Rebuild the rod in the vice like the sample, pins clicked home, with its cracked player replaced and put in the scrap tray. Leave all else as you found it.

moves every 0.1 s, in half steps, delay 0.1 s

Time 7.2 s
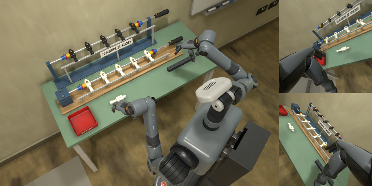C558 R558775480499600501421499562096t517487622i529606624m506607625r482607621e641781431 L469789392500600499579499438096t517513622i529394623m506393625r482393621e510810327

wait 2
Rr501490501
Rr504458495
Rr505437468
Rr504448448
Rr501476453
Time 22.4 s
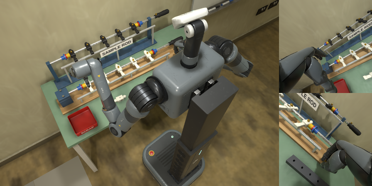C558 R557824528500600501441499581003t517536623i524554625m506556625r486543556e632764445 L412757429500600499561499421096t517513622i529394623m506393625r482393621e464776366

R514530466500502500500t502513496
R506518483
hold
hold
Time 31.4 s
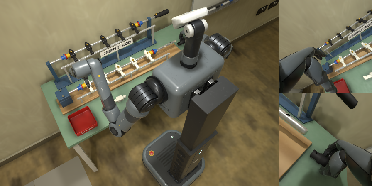C558 R574842579499600501449499586038t516520623i526573624m506575624r487542558e612763478 L412757429500600499561499421096t517513622i529394623m506393625r482393621e464776366

R500452500r500499506
R500452502i500501500r500500505
R500462500
R500476500
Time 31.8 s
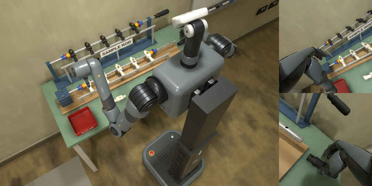C558 R574833579499600501449499586038t516519623i526574625m506574624r487540565e616761477 L412757429500600499561499421096t517513622i529394623m506393625r482393621e464776366

hold
hold
hold
Ri500501501m500499500
Rt500493502i501509502m500491497
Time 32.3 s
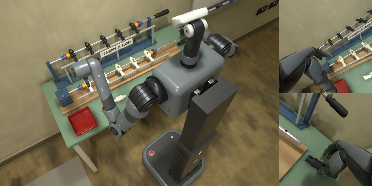C558 R574831579499600501449499586039t516519623i526574625m506574624r487540566e618760477 L412757429500600499561499421096t517513622i529394623m506393625r482393621e464776366

Rt500481502i501518502m500478480
Rt501474500i503526499m500472461
Rt501476497i502521497m500480457
Ri501513497
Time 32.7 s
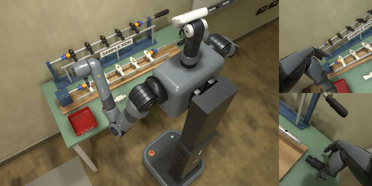C558 R574831579499600501449499586058t517498625i528597626m506547595r487540566e618760477 L412757429500600499561499421096t517513622i529394623m506393625r482393621e464776366

Rt500493498m500498490
Rt500497499m500500496
hold
R498490498t500505501i499494501
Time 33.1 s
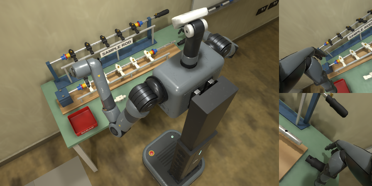C558 R574831579499600501449499586070t517488622i529605624m506544576r487540566e618760477 L412757429500600499561499421096t517513622i529394623m506393625r482393621e464776366

R491474493500502500500t500511501i499488501
R474464483500504500500t500512502i499489501
R452464468500506500500t500513501i499488500
R434466456500506500500t500513500i499489500
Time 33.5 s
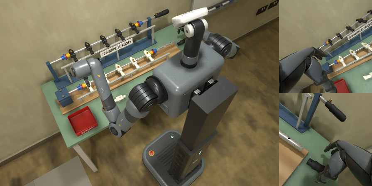C558 R570825576499600501451499587054t517498624i528593625m506544575r487540566e619760475 L412757429500600499561499421096t517513622i529394623m506393625r482393621e464776366

R423468451500508500500i499489500
R417472448498508500500t500510500i499489500
R414476446500508500500t499500500i500499500
R416482446500508500500t500508500i499492499m500500499r500500499
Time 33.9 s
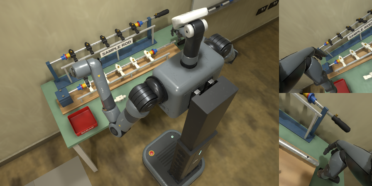C558 R554818566499600501456499590034t517511624i526579625m506544575r487540566e617765470 L412757429500600499561499421096t517513622i529394623m506393625r482393621e464776366

R416486444500510500500t500499500i500497500m500500501r500500501
R414486445500510500500t500502500i499496500m500500501
R414486446500508500500t500503500r500500501e459522493
R414486446498508500500e457518495
